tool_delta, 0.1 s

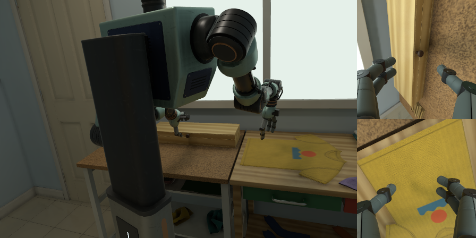R 384 486 1163, -6 99 13, 66 -6 75, 74, tips 0 -46 145, 12 45 147, -12 45 147. L -28 451 1273, 27 69 67, -26 73 -64, 75, tips 0 47 146, 12 -45 147, -12 -45 147. Base. Camera 599, -3 30 95, 99 10 0

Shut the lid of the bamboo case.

R500500500500500500501t500500500i500500500m500500500 L499498496497500500501t500500500i500500500m500500500 B500500500
